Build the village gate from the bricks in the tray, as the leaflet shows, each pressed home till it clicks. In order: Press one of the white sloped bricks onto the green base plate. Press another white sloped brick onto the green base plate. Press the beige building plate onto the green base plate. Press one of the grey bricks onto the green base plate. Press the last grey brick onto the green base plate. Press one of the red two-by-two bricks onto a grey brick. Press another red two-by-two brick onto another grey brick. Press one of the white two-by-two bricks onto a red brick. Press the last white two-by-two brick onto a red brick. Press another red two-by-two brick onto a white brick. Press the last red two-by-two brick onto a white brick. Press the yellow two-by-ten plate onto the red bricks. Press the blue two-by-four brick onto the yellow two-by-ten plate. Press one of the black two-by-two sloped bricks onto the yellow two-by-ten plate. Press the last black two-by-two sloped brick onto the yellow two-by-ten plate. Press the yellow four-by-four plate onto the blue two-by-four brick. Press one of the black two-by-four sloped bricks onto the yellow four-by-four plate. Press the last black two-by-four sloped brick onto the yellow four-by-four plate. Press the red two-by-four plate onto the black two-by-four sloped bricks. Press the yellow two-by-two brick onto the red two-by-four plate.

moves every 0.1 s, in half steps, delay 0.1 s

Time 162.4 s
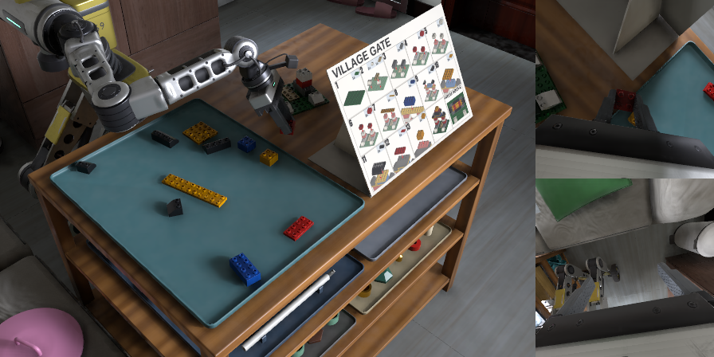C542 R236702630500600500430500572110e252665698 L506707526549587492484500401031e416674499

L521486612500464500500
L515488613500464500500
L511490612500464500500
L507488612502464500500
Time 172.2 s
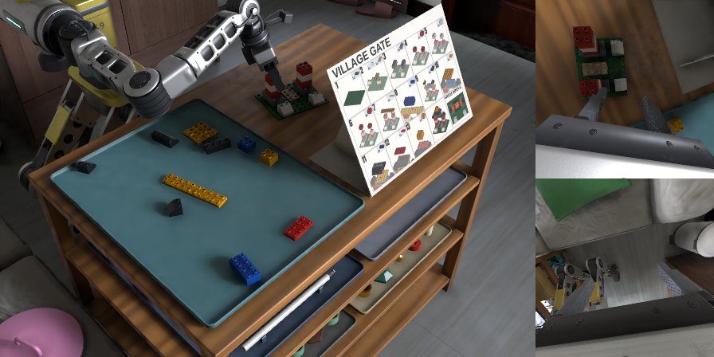C542 R236702630500600500430500572110e252665698 L497700557535593506517500401062e428673507

Re502498502 L436518405498530516500e437516461
L436516407500528514500
L438516407500528514500
L436518407500528516500
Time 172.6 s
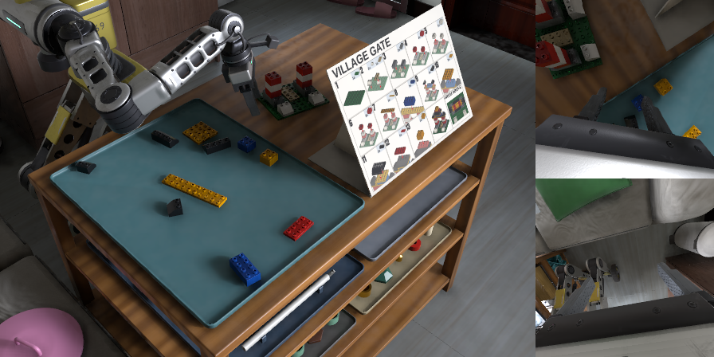C542 R236702630500600500430500572110e252665698 L484703537526597499496500400062e414675498

L436516409502528516500e429488472
L436516409502528514500e420468477
R500500500 L436514407502528514500e426472482
L437514409504528515500e431472489
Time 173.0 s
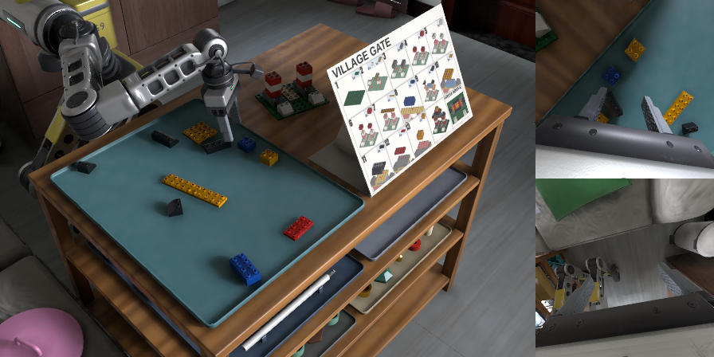C542 R236702630500600500430500572110e252665698 L470707517515599496476500403062e398673492

Re500498500 L437516411506528515500e434472493
L441512415504526513500
L448512422505524511500
L458512440503518508500
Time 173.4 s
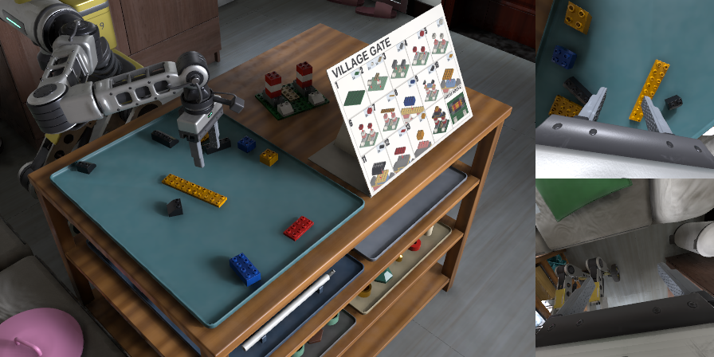C542 R235702630500600500430500572110e252665698 L457710498504600498457500410062e384668490

L469506458503512506500e476490501
L485502478501506504500e490490501
L495502491e494490501
L500502500e500500500
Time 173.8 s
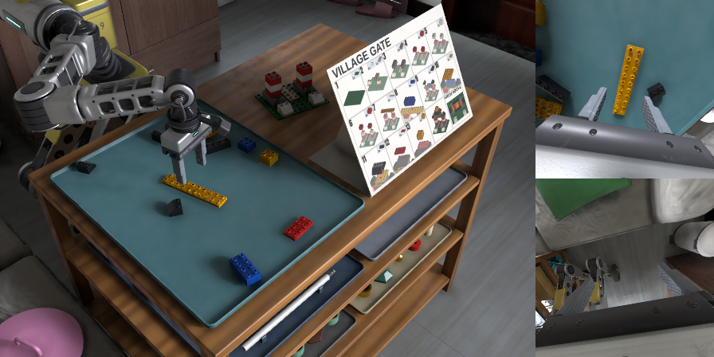C542 R236702630500600500430500572110e252665698 L450712488499600500448500415062e379667490

hold
hold
L502522500500500498500
L502544498
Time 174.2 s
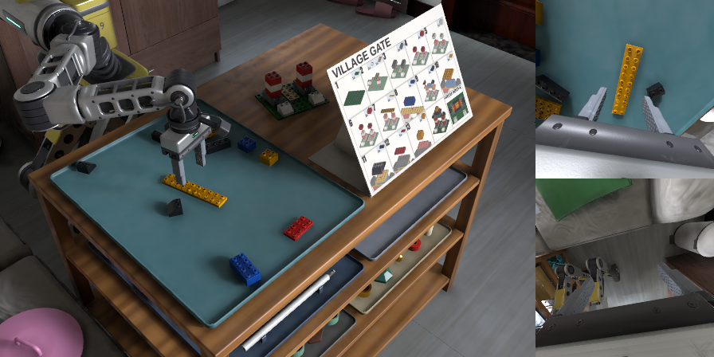C542 R236702630500600500430500572110e252665698 L450712488499600500448500415062e379667490

L502552498
L500546500
L500532500
L500520500
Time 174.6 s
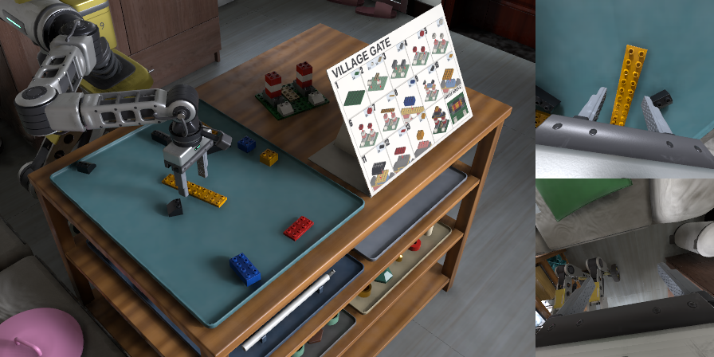C542 R236702630500600500430500572110e252665698 L450721488500600500448500415062e378670490

L500510500
L500506500
hold
hold
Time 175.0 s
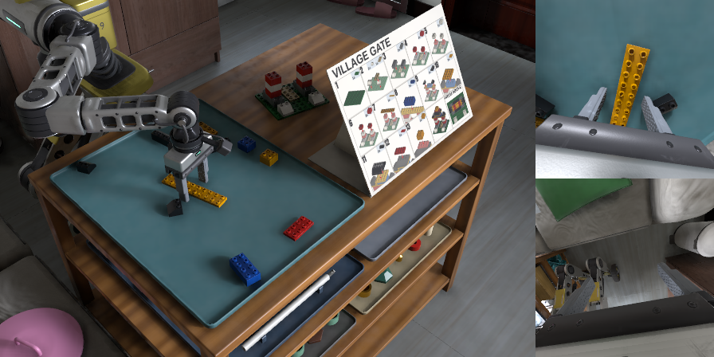C542 R236702630500600500430500572110e252665698 L450724488500600500448500415062e378671490

L500500500498500500460
L500500500500500500460
L500500500500500500460
hold
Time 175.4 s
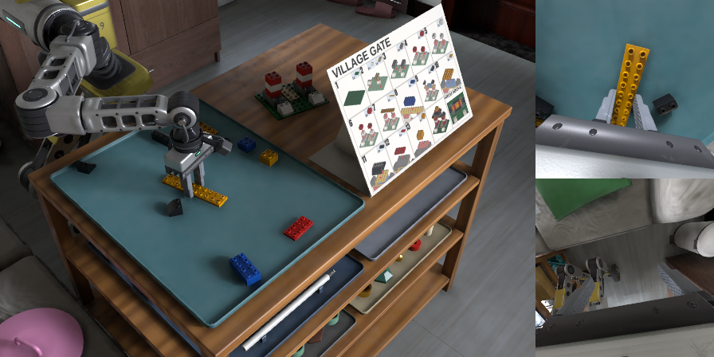C542 R236702630500600500430500572110e252665698 L450724488500600500448500415031e378671490

hold
hold
L502478502
L505456511500496500500
L517448539500486500500
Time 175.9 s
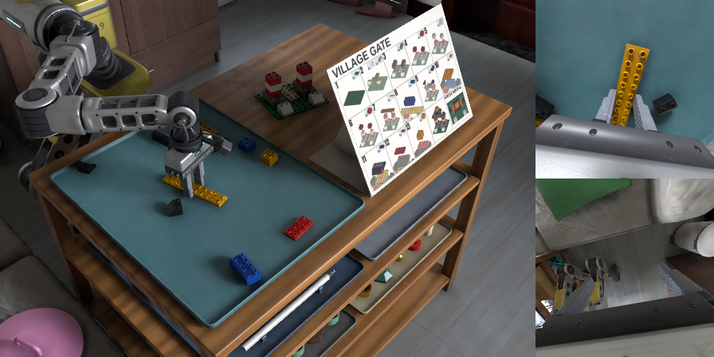C542 R236702630500600500430500572110e252665698 L450723488500600500448500415031e378670490

L533456567500478500500
L543468584500474500500
L546476591500472500500
L548480595500472500500
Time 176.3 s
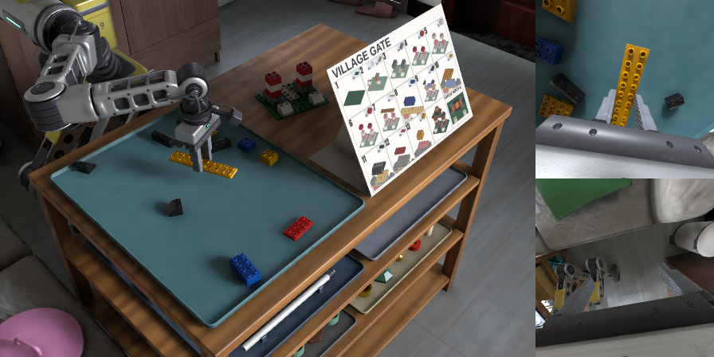C542 R236702630500600500430500572110e252665698 L456714500500600499460500408031e385667490

L548482595502472500500
L546482595502474500500
L546482595500474500500e580510523
L548482595500472500500
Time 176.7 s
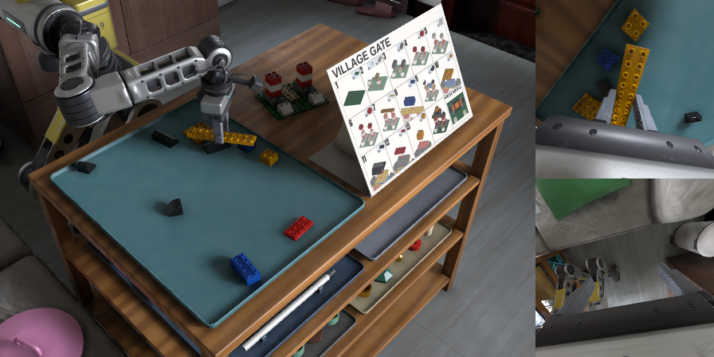C542 R236702630500600500430500572110e252665698 L466709520500600500480500402031e401666493

L548482595500472500500
L546484595500472500500
L546482593502474498500
L548482593502474498500
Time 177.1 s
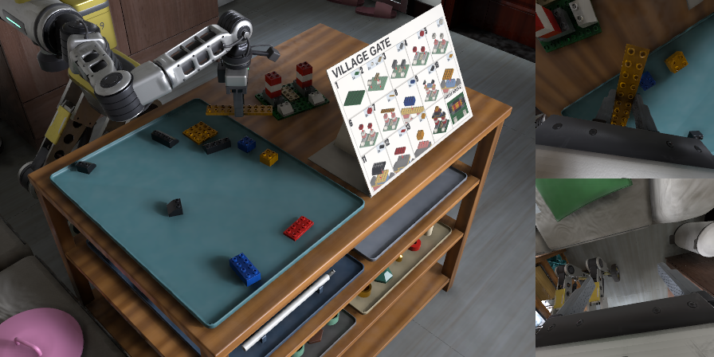C542 R236702630500600500430500572110e252665698 L476706541500600499500499400031e419668501

L548482595500472500500
L548482595500472500500
L546482595500472500500
L546482595500472498500
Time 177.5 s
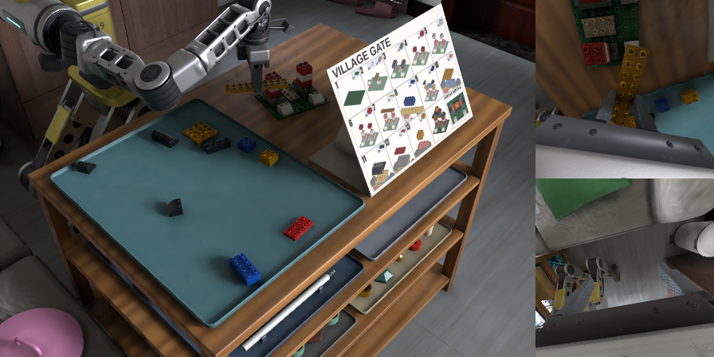C542 R236702630500600500430500572110e252665698 L487702561500600500520500402031e436672515

L546482593500472498500
Re500502500 L543484586500476500500e545488587
L540486580500478500500e532474579
L532488563500482498500e520470559
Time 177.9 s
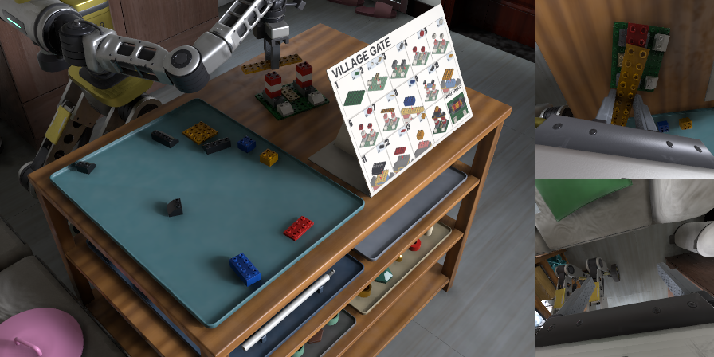C542 R236702630500600500430500572110e252665698 L496698580499600500539500408031e449672535

L522492543500486498500e513476542
L511496522
hold
hold
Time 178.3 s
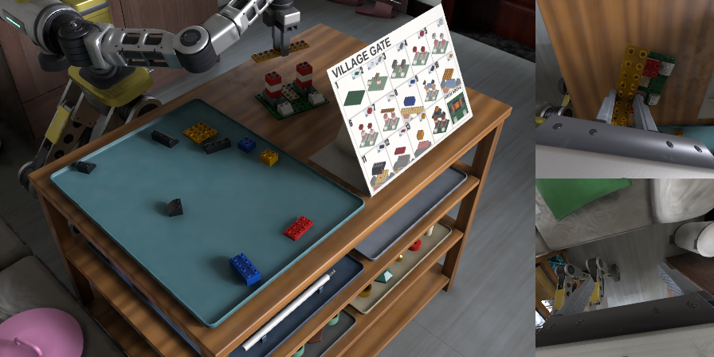C542 R236702630500600500430500572110e252665698 L501696590500600500548500412031e452667545

hold
L500500500
L502500498
L508500489
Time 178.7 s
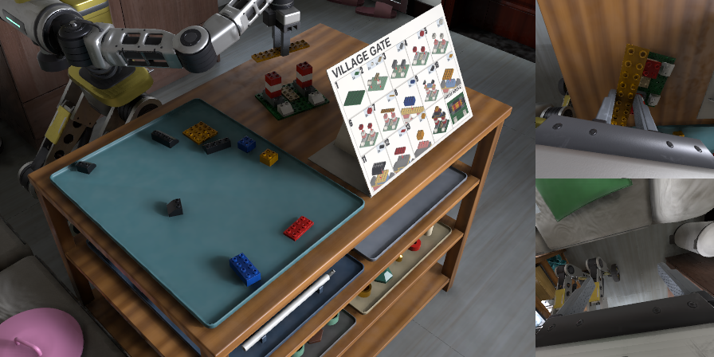C542 R236702630500600500430500572110e252665698 L501696590500600500548500412031e452667545

L513502480
L516504472
L516506472
L516510474
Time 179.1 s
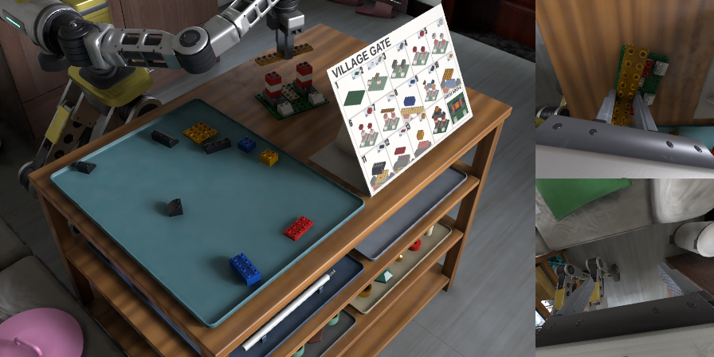C542 R236702630500600500430500572110e252665698 L504697586500600500548500412031e452667544

L515514476
L510520483
L505524493
L500524500
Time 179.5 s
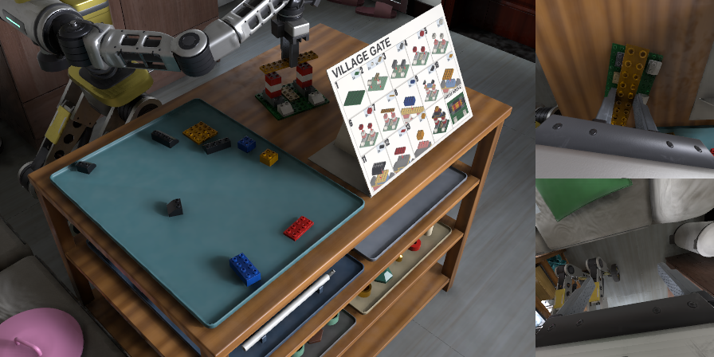C542 R236702630500600500430500572110e252665698 L506700582500600500548500412031e451668542

L500518500
L500508500
hold
hold
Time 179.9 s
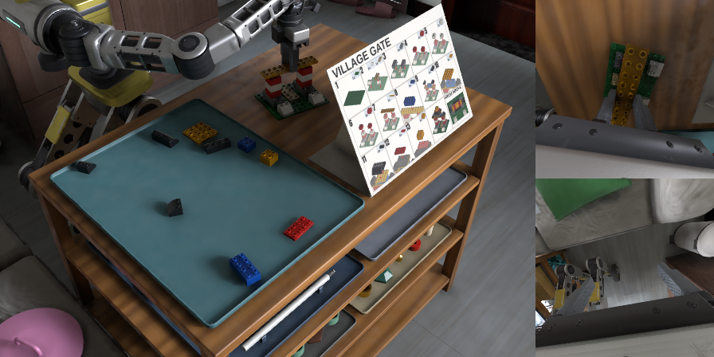C542 R236702630500600500430500572110e252665698 L506703582500600500548500412031e451669541

L498502500
hold
L498502500
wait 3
L502500500
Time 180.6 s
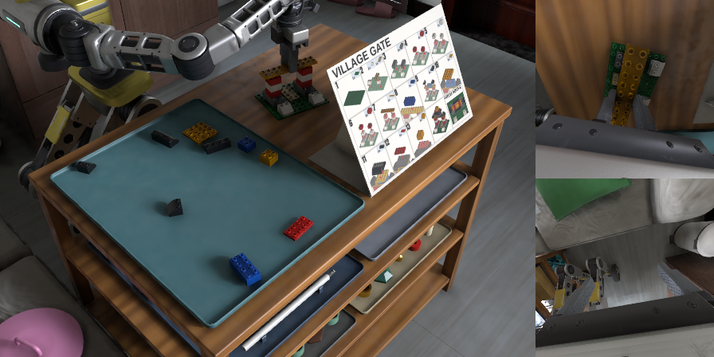C542 R236702630500600500430500572110e252665698 L506704582500600500548500412031e451670540

hold
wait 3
L500502500
L500506500
L500510500
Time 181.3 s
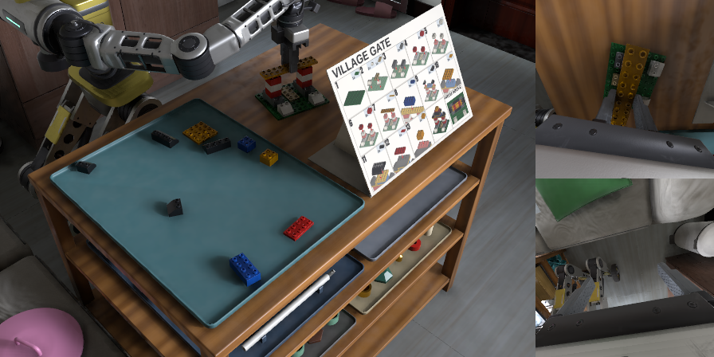C542 R236702630500600500430500572110e252665698 L506704582500600500548500412031e451670541

L500516500
L500522500
L500530500
L500536500
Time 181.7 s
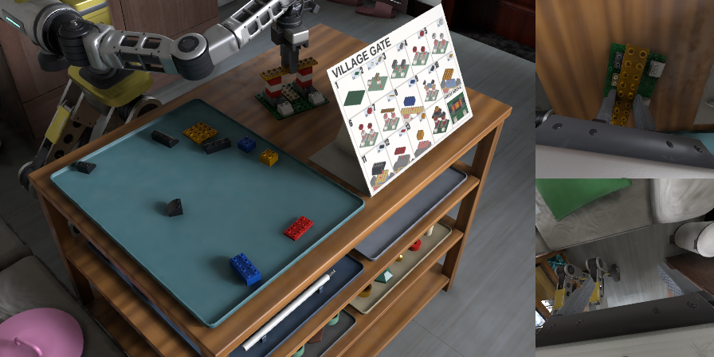C542 R235703630500600500430500572110e252665698 L506704582501600500548500412031e451670540

L500532500
hold
hold
L500516500500500502500
L500502500500500500500
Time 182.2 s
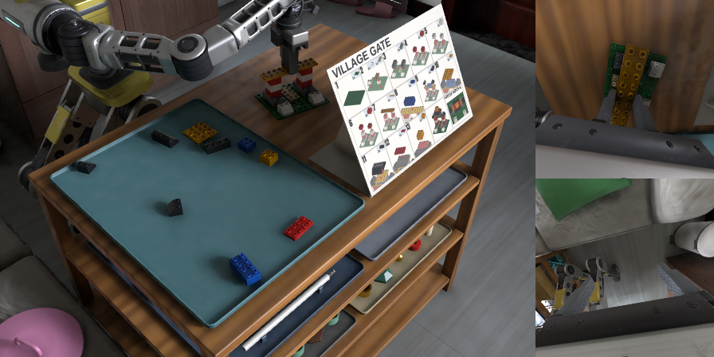C542 R235703630500600500430500572110e252665698 L506705582501600500548500412031e451670540

L500500500
L500500500500500500510
hold
L500494500
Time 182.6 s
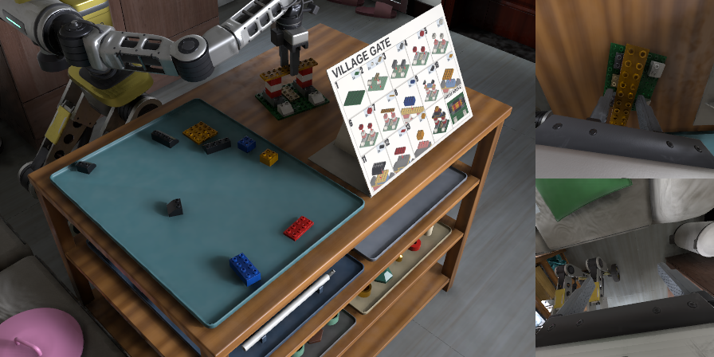C542 R236702630500600500430500572110e252665698 L506705582501600500548500412041e451670540

L500474500
L499454494500502498500
L495450465503512496500
L491458432503522492500
